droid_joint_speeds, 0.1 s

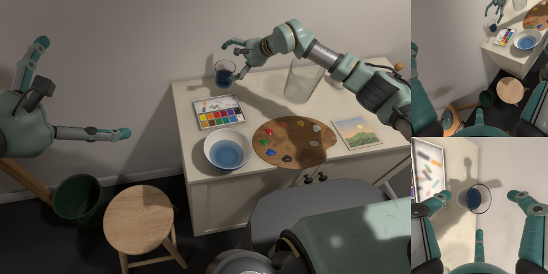R joints 76 10 -68 59 -133 67 -134, 735 26 934, 51 44 -74, 85 -41 33, 111, tips 0 -64 146, 55 32 147, -55 32 147. L joints 103 104 -60 117 -87 85 -130, 363 441 1208, 74 -41 -54, -54 -84 -10, 142, tips 0 109 127, 93 -53 131, -93 -53 131. Torso joints 332. Camera 24 279 1563, 55 -12 -83, -19 -98 2

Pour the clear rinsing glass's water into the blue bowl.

[-0.05, 0.00, 0.01, 0.01, -0.03, -0.03, 0.00, 0.21, 0.000, 0.000, 0.000, 0.000, 0.000, 0.000, 0.000, 0.000, 0.000, 0.01, 0.04, -0.09, 0.04, 0.02, -0.09, 0.00, 0.00, 0.000, 0.000, 0.000, 0.000, 0.000, 0.000, 0.000, 0.000, 0.000, -0.005]
